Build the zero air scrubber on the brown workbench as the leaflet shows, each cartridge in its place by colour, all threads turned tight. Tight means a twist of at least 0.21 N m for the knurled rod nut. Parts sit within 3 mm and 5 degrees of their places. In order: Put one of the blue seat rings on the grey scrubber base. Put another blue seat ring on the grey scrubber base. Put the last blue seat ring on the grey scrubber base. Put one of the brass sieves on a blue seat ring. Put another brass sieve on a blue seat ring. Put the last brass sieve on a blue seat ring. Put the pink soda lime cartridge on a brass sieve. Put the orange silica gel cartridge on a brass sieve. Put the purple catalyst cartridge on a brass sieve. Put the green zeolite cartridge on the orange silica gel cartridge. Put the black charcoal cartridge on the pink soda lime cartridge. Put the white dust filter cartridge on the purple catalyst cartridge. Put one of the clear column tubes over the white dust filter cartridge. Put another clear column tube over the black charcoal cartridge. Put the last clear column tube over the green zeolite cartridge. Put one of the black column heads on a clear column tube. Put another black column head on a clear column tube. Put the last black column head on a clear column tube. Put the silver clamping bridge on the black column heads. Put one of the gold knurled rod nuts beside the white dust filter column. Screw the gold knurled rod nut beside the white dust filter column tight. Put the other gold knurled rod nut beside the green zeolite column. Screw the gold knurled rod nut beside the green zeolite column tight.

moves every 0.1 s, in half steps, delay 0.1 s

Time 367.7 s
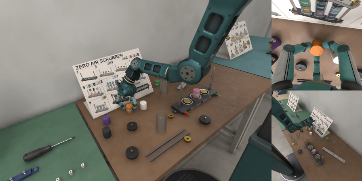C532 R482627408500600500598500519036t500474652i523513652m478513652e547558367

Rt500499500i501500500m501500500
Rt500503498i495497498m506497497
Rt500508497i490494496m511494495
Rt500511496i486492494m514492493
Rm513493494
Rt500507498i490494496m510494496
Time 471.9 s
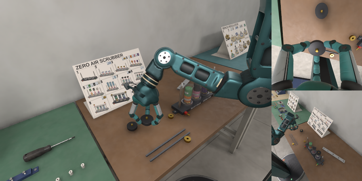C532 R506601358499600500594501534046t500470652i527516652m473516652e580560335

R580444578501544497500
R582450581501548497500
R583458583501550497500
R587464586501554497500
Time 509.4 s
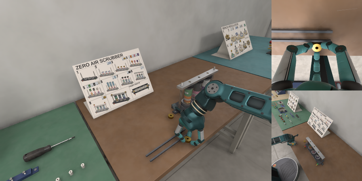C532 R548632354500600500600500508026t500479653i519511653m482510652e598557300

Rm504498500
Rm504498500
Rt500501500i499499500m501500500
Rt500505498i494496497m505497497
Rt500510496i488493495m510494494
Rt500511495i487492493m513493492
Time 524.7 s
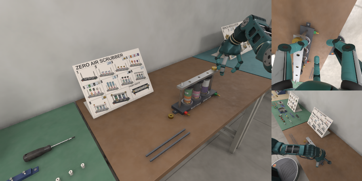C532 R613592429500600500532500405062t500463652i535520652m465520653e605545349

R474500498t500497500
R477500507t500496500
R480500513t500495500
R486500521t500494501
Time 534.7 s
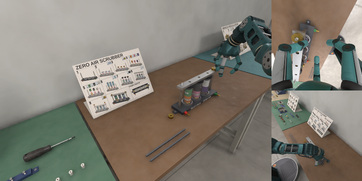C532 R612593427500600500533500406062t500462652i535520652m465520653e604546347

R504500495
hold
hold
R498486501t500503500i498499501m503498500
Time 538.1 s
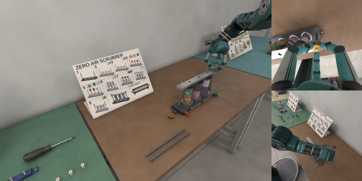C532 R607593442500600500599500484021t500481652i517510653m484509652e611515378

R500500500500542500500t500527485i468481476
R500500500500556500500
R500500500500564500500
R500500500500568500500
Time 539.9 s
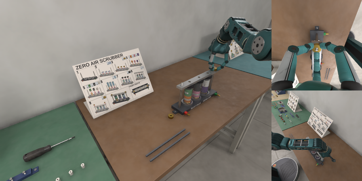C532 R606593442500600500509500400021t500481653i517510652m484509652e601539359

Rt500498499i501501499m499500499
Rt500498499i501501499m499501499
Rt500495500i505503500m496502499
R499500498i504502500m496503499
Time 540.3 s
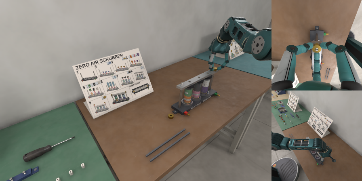C532 R607593443500600500509500400027t500479652i519511652m481511653e601539359

Rt500497500m497502500
hold
R500502500500490500500t500499500
R500502500500462500500
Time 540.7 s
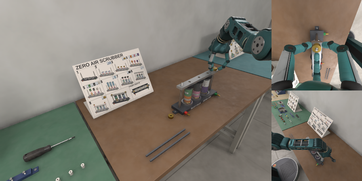C532 R607593443500600500509500400035t500474652i522513652m477513652e601539359

R502500499500440500500
R502500499500432500500
R500500500500430500500
R500498500500430500500
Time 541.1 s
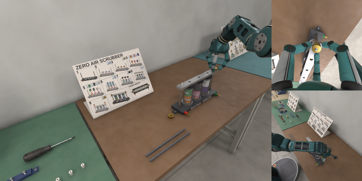C532 R607593442500600500545500411036t500474652i522513652m477513652e604537361

R500500500500430500500
R500500500500430500500
R500500500500434500500
R501500502498438501500
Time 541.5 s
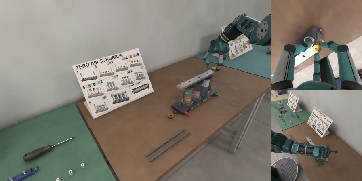C532 R606593442501600500585500447036t500474652i522513652m477513652e608529368

R501498502498444501500
R500498500501464502500
hold
hold
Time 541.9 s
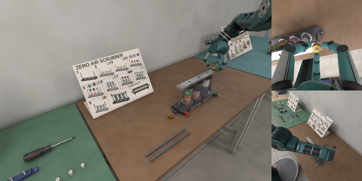C532 R607593443500600500599500483036t500474652i522513652m477513652e611516378

hold
hold
R500500500t500502500i499499500m501499500
Rt500505500i496498500m503498500
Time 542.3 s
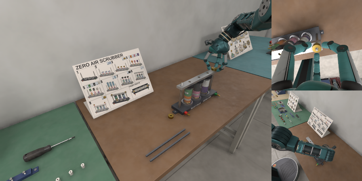C532 R607593442500600500599500483036t500474652i522513652m477513652e611515378

hold
Rt500505500i496498500m504498500
Rt500505500i496498500m504498500
Rt500499500i496498500
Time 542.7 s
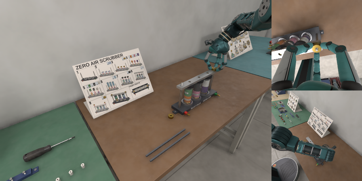C532 R607593442500600500599500483026t500479653i518511652m481511652e611516378

Rt500499500i501500500m504498500
Rm501499500
Rt500511496i489493494m510494495
R500500500t500517492i480488489m518490489
R500500500499502498500t500515494i482490491m516491491
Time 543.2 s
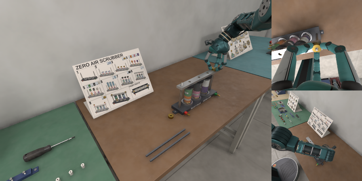C532 R607593442500600500599500483022t500480652i517510652m484509652e611516378

R501500502499522498500t500516492i480488488m518490489
R501498502500544500500t500519491i477487486m521488487
R502498499500558500500t500521489i474485483m524486484
R502500499500566500500t500523487i471483480m527485481
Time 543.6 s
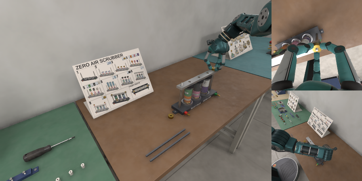C532 R606593442500600500593500463021t500481652i517510652m484509651e610522374

R502498499502570499500t500526485i468482477m529483478
R501498497502572499500t500525486
R500498496500572500500i471484478m530483478
R497498495500572500500i471484479
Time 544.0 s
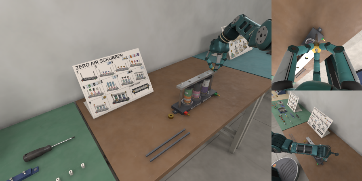C532 R607593443500600500562500422020t500482651i514508651m483510652e606533365

R497498495500572500500
R496500497502572499500i471485479m532482477
R498500501502556499500t500527485i472485480m529483479
R499500503500528500500
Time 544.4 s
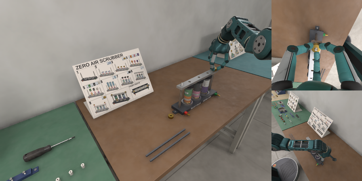C532 R606593442500600501516501401020t500480652i515509651m485509651e602538360

Ri469484478
hold
Ri468483477
Rt500513494i482491491m515491492
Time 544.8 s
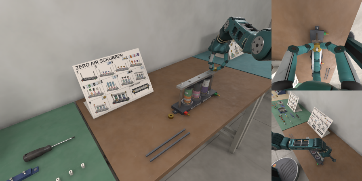C532 R606593443500600500510500400020t500482652i517510652m485508651e601539359

Rt500501500i499500500m501500500
Rt500499500i501500500m499500500
R504500500500502500500t500499500i501500500m499501500
Rt500499499i501501499m499501499
R502502499t500498499i502501499m499501499
Rt500493499i505503500m494503500
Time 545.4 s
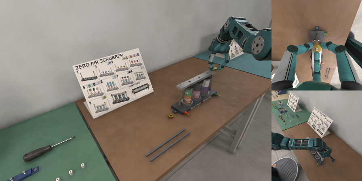C532 R607593443500600500509500400026t500479653i519511652m482510652e601539359

Rt500492500i505503501m493504501
Rt500495500
Rm498501501
hold
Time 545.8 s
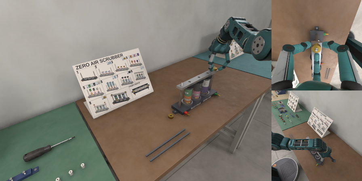C532 R607593442500600500509500400039t500471652i523513652m476514652e601539359

hold
R500488500
R499476498
R494476496500496500500
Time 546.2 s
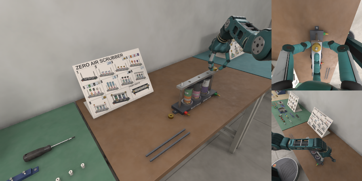C532 R607592442500600500509500400040t500471652i524514653m476514653e601539359

R486484489499488498500
R470488477500474500500
R453490466500462500500
R441490459500452500500
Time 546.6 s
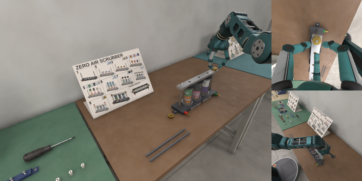C532 R602588439500600501523501403040t500471652i524514653m476514653e600540357

R435492452498446501500
R433492449498442501500
R432492452498442501500
R433494453498442501500
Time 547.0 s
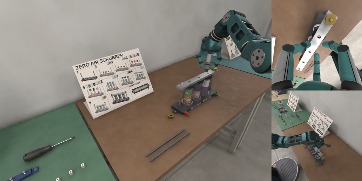C532 R588586428500600501560500420040t500471652i524514653m476514653e597545351

R435494452498442501500
R435492452498442501500
R435492452498442501500
R438494453498444501500
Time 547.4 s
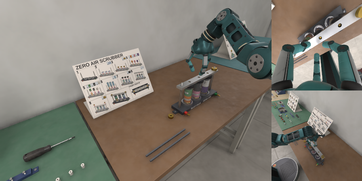C532 R573584418501600501589500454040t500471652i524514653m476514653e593547347

R439494455498444501500
R439492455498442501500
R440492457498444501500
R444494461498448501500
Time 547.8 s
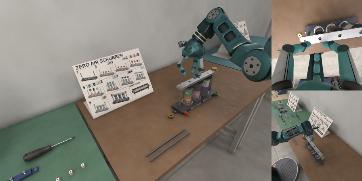C532 R560583408500600501600500496040t500471652i524514653m476514653e589548346

R450494463498454501500
R449498461498460501500
R445504459500466500500
R446518460500468500500
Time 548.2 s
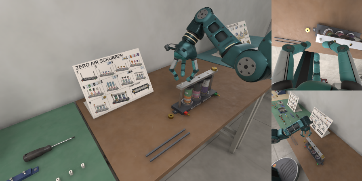C532 R548582399500600500596500529040t500471652i524514653m476514653e584547345

R452534464498466501500
R463550472498462501500
R475564481500462500500
R486590491500468500500
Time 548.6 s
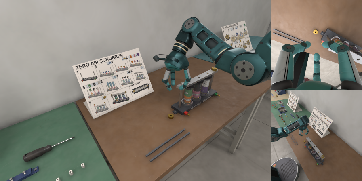C532 R538591392500600500584500554040t500471652i524514653m476514653e579548343

R494610496498478501500
R497616499
R500610500501496502500
R502586499
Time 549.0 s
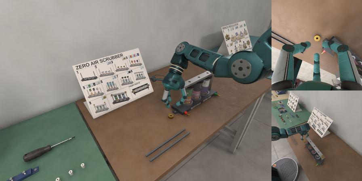C532 R537615391500600499576500565040t500471652i524514653m476514653e577547344

R500556500
R500526500
hold
hold
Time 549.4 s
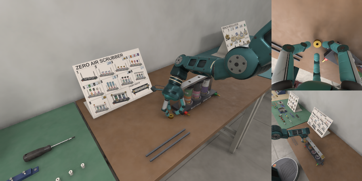C532 R537625391500600500575500566040t500471652i524514653m476514653e576545347

hold
hold
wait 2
R501516502
R499532503
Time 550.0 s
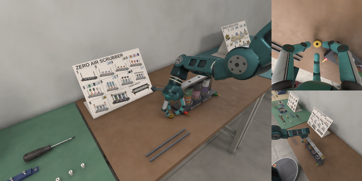C532 R537625391500600500575500566040t500471652i524514653m476514653e576545347

R499534503
R501530502
R500518500
hold
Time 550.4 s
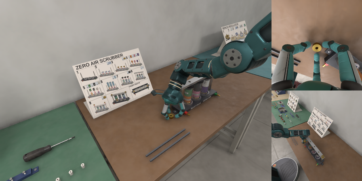C532 R537632392500600499575500566040t500471652i524514653m476514653e574541352

Ri501501500
Rm499500500
Rt500501500i498499500m502499500
Rt500504500i497498500m504498500
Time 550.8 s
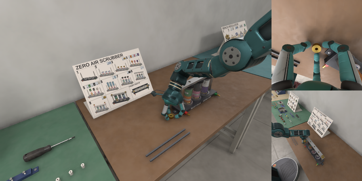C532 R537632392500600500575500566039t500471652i524514652m476514652e574541352

hold
R501502497500500500500t500504500i496498500m504498500
Rt500504500i496498500m504498500
Rm504498500
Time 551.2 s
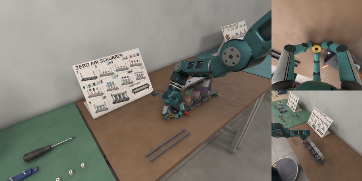C532 R537632392500600500576500565032t500475652i521512652m479512652e574541352

Rt500504500i496498500m504498500
R500502500t500504500i496498500m504498500
Rt500499500i499499500m504498500
Rt500502499i496498498m504498498
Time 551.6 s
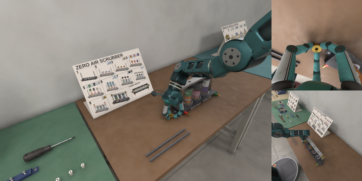C532 R537632392500600500576500566025t500479652i518510652m482510652e574541352

Rt500507497i491495495m509495495
Rt500511495i487492493m513493493
hold
hold
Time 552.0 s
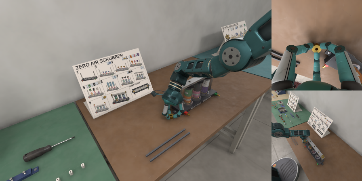C532 R537633392500600500576500566022t500480651i517510652m484509652e574541352

R500490500
R500480500
R500468500
R500454500
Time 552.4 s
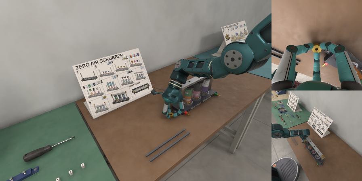C532 R537628392500600500575500566022t500480651i517510652m484509652e575543349

R500426500
R499400498
R502382499500502500500
R504378503499506498500
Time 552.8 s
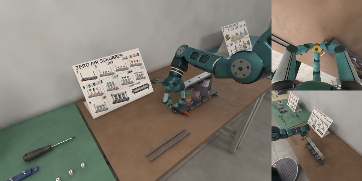C532 R537608392499600501576500565022t500480651i516510652m484509652e578547343

R509394509499518498500
R512416514500528500500
R514444515498526501500
R517468516497520499500
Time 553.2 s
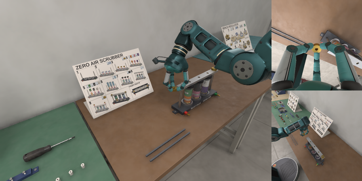C532 R539589394500600500585500552022t500480651i516510652m484509652e579547344

R523476522499522498500
R531474529500524500500
R537474533500528500500
R537474533500532500500
